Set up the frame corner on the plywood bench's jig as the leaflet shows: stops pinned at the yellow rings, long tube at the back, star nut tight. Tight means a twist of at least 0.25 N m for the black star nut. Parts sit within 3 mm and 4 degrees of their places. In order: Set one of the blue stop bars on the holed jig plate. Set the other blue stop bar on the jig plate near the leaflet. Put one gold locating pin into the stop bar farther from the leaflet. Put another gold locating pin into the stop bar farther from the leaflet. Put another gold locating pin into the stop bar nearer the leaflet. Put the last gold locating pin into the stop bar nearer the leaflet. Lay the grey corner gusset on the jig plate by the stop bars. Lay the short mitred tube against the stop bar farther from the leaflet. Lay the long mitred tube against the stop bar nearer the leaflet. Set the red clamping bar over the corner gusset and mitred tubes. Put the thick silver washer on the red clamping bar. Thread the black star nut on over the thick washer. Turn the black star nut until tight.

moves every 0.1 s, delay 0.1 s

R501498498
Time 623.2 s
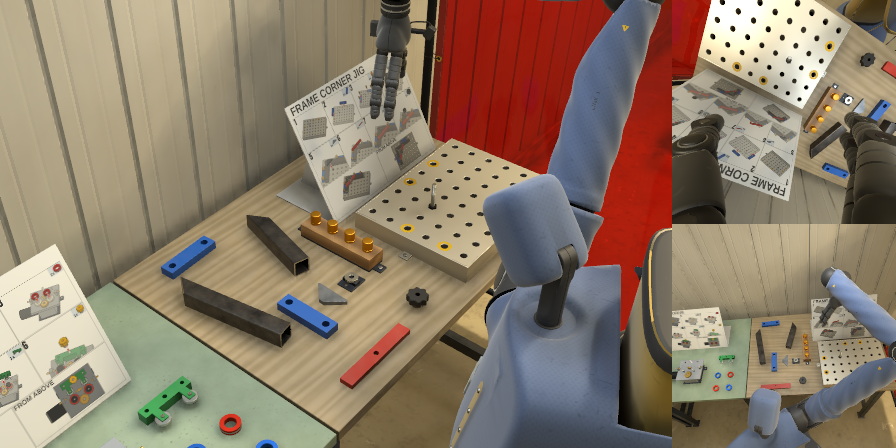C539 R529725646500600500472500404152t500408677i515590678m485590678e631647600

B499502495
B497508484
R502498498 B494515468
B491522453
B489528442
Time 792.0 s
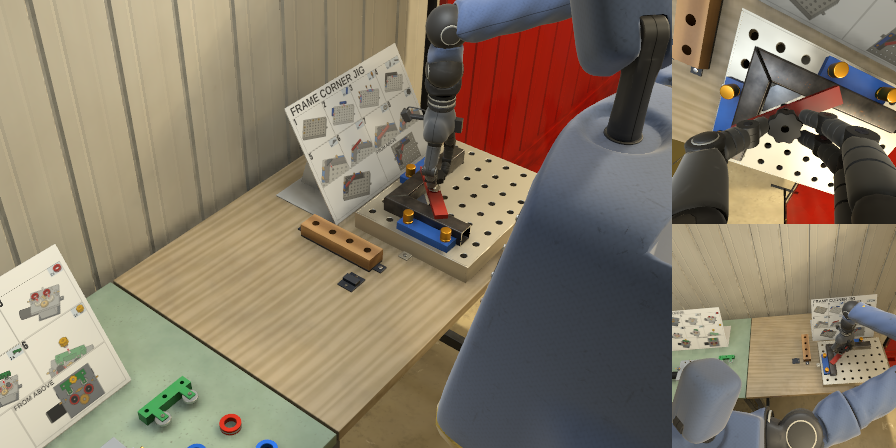C539 R556775635501600500535500594036t500470676i515529678m485529678e656650629

R500500498
hold
hold
R499500499500516500500
R499500499500533500500
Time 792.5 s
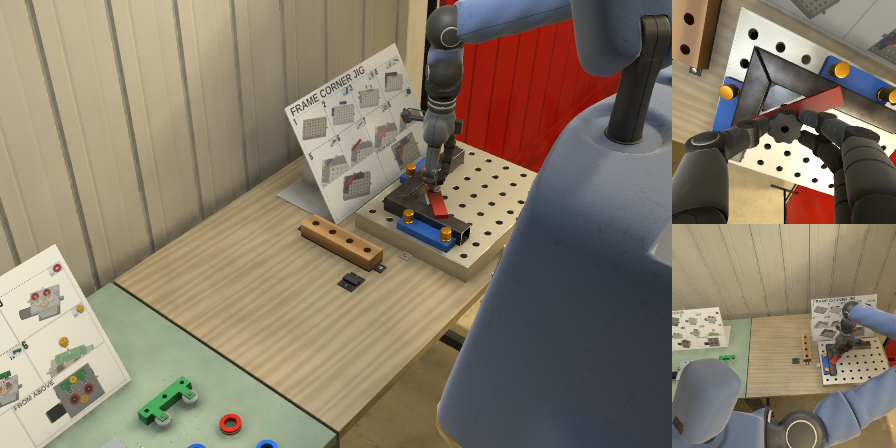C539 R556776635501600500537500593036t500470676i515528678m485529678e656650629

R499499499500542500500e501504500
R499499500500546501500
R499499500500548501500e503504499
R500499500500549500500
R500499500500548500500
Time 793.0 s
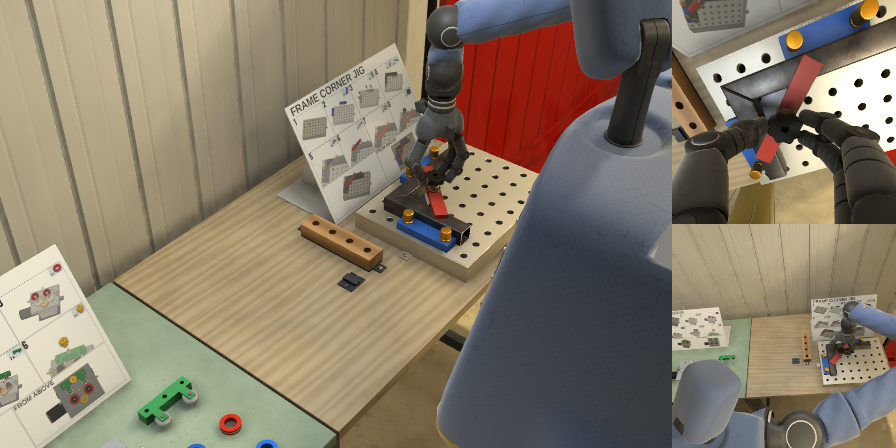C539 R556776636501600500593500537036t500470676i515528678m485529678e656652629

R500500500500548500500e501503500
R500499500500549500500
R500499500500549500500
R500499500500548500500
R501499500501548500500e502503499
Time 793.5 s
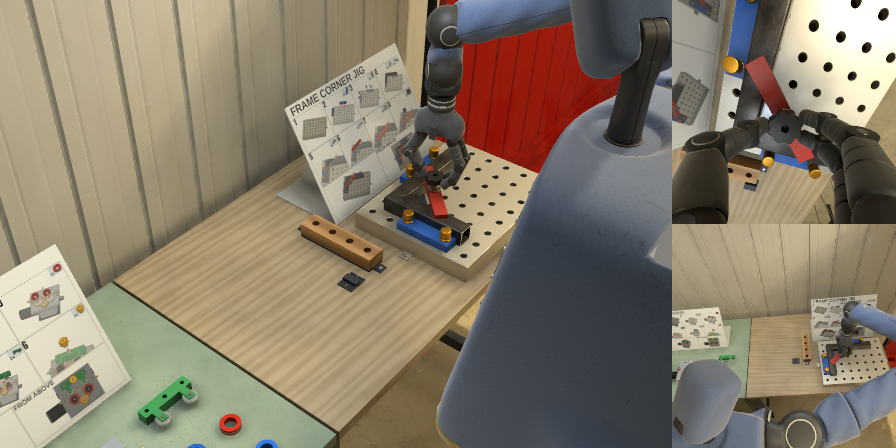C539 R556776636501600499582499443036t500470676i515529678m485529678e657654629

R501500500501548500500
R501499500500548500500
R501499500500549500500e502502500
R501499499500549500500
R501499499500548500500
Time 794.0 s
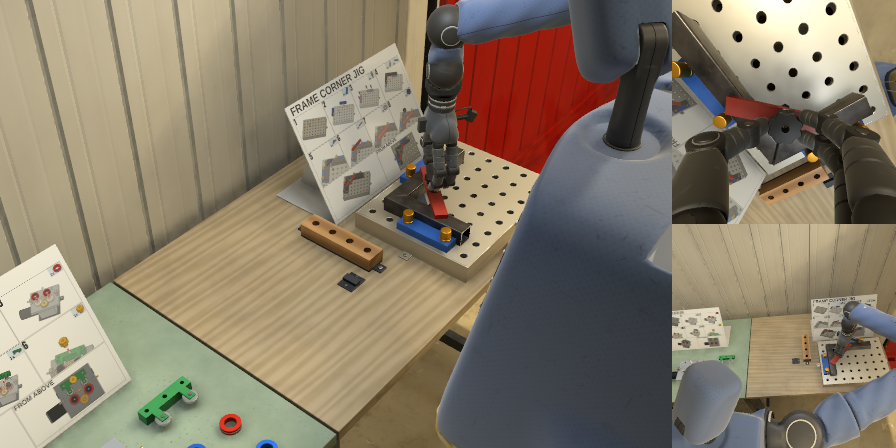C539 R557776636501600499507499400036t500471676i515529678m485530678e657655628

R501499499500548500500e502503500
R501499499500549500500
R501500498500549500500
R501499498500548500500
R501499498500548499500e500502500
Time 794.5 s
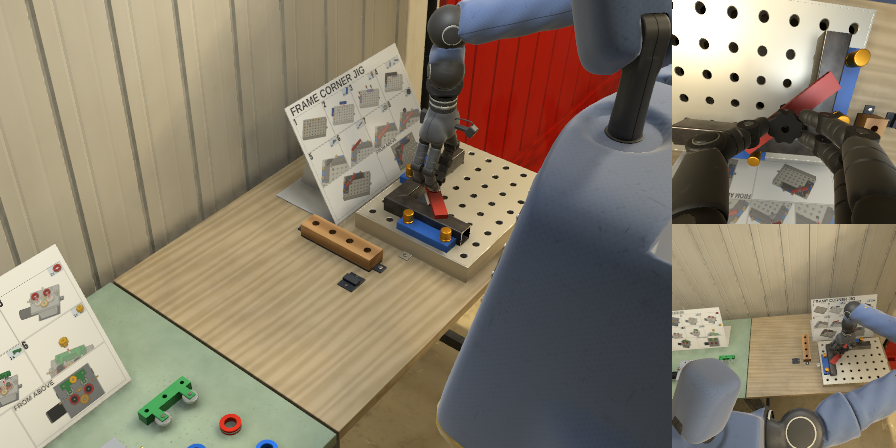C539 R557776636500600499426500432036t500471676i515529678m485530678e659657628

R500499498500548499500
R500499498500548500500
R500499498500548500500e502501500
R500499498500548500500
R500500498500548500500
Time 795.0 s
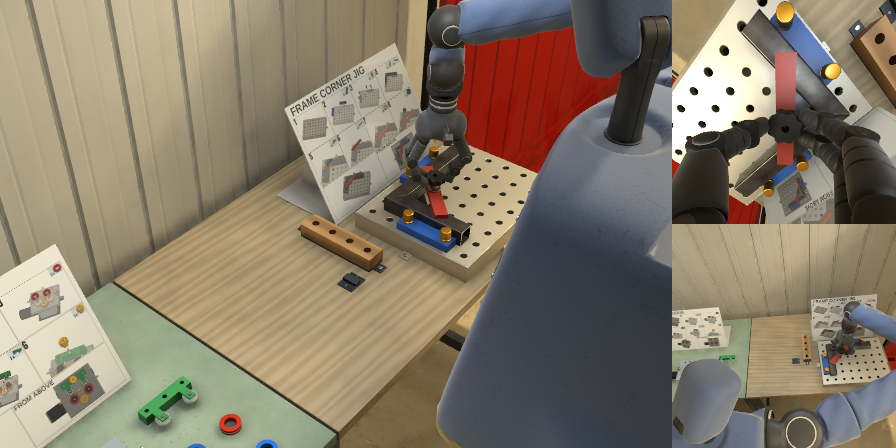C539 R557776635501600499401501515036t500470676i515529678m485529678e658657628

R500499498500548500500
R499499498500548500500e500501500
R499499498500546500500
R499499498500542500500
R499499499500531500500
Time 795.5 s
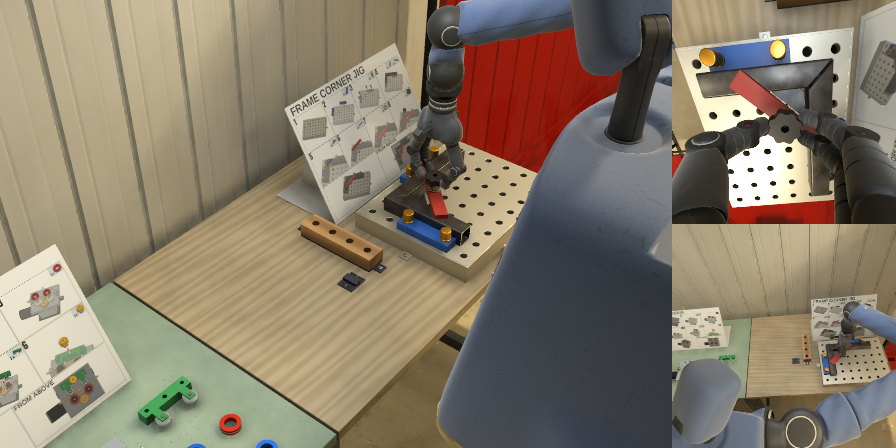C539 R557776635501600500447501585036t500470676i515529678m485529678e658659628

R500499499500515500500
hold
hold
R500499499500498500500t500511497i500492498m500491498
R500499498500497500500t500504499i500497499m500497499
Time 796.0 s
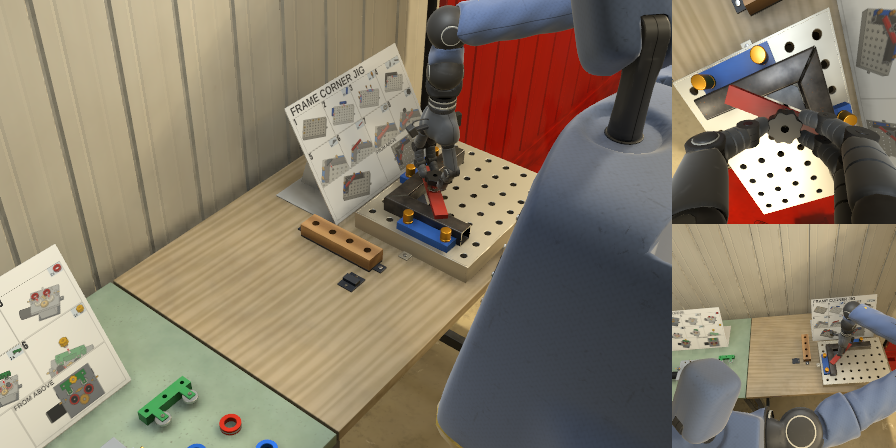C539 R557776635501600500459501591036t500470676i515528678m485529678e658659628

R500499498500497500500t500499500i500501500m500501500
R500499498500495500500t500498500i500502500m500502500
R500499498500482500500t500497500i500503500m500503500
R500499498500468500500t500496500i500504500m500504500
R500499499500459500500t500493500i500506500m500506500e499499500
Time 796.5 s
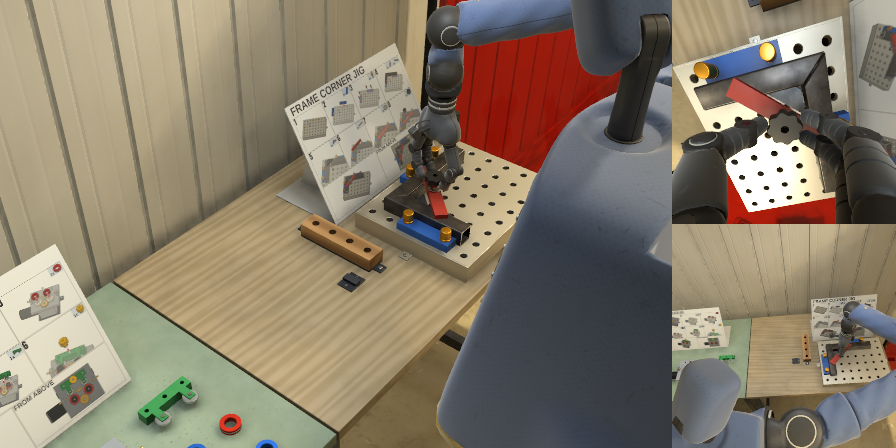C539 R557776635501600499436501577044t500466676i515532678m485533678e658659628

R500498499500454500500t500495500i500505500
R500498499501452500500i500504500
R500498498501453500500e501497500
R500498498500453500500
R500498499500453500500
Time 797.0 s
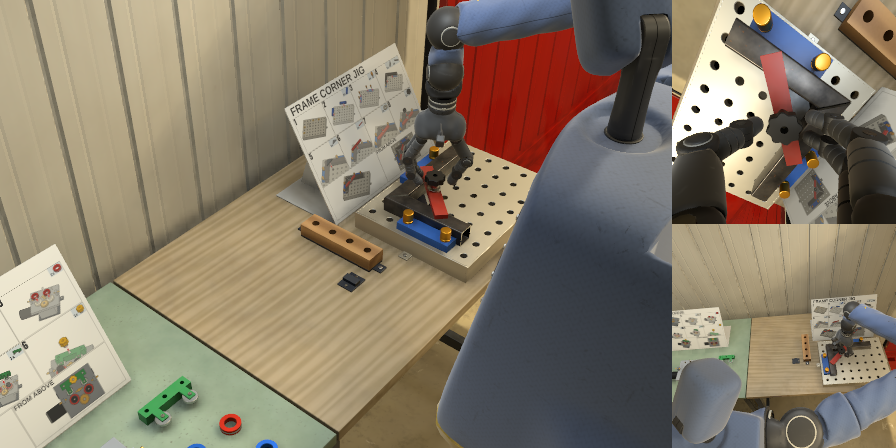C539 R557776635501600500400501509054t500461676i515537678m485537678e658658628

R500499499500453500500
R500498499500452500500e499496500
R500498499500452500500
R500498498501453500500
R500499498501453500500
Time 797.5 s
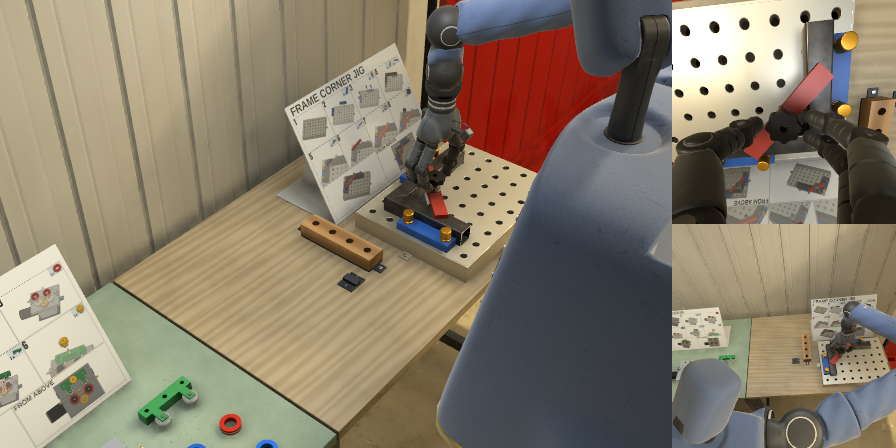C539 R556776636501600499431500428054t500461676i515537678m485538678e658657629

R500498499500453500500e500499500
R500498499500453500500
R500498499500453500500e499496500
R501498498500452500500
R500498498501452500500
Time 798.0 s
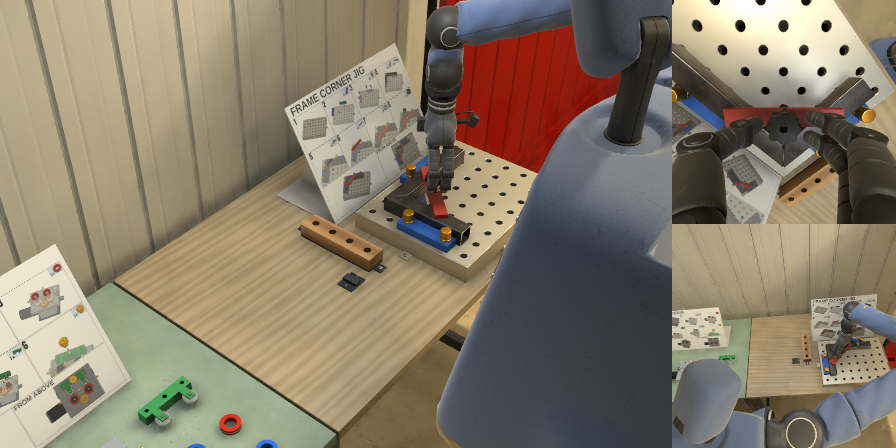C539 R556776636501600499521499402054t500461676i515537678m485538678e657655629

R501499498501453500500
R500498499500453500500e499496500
R500498499500453500500
R499498499500453500500
R500499498500453500500
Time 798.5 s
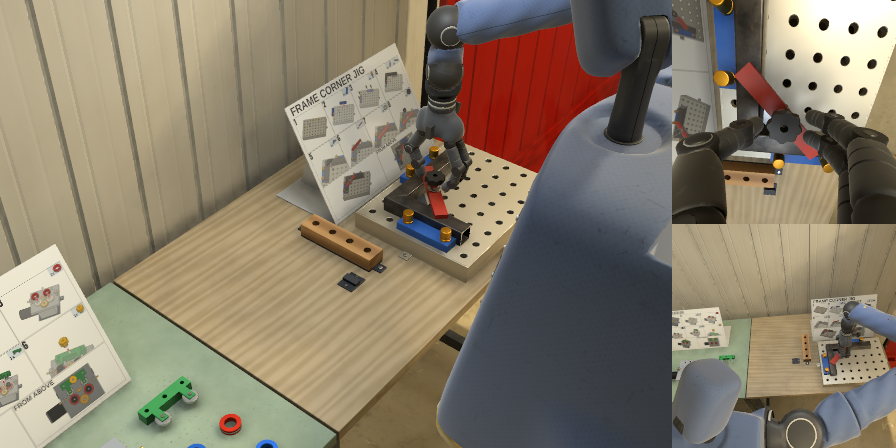C539 R556776636501600499589499454054t500461676i515537678m485538678e657654629

R500498498500452500500e502498500
R500498498500452500500
R500498499500453500500
R500499499500453500500e501498500
R500498499500453501500
